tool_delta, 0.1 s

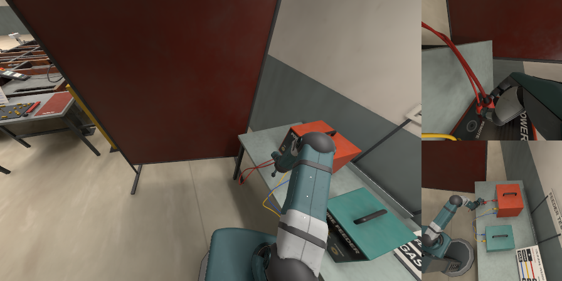R 490 813 578, 69 69 23, -32 0 95, 10, tips 17 29 123, 17 63 125, 6 45 62. Base. Camera 1749, 0 73 68, 100 0 0

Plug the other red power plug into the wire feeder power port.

R500500499500500500490t503529488i503471487m500500500 B441500490
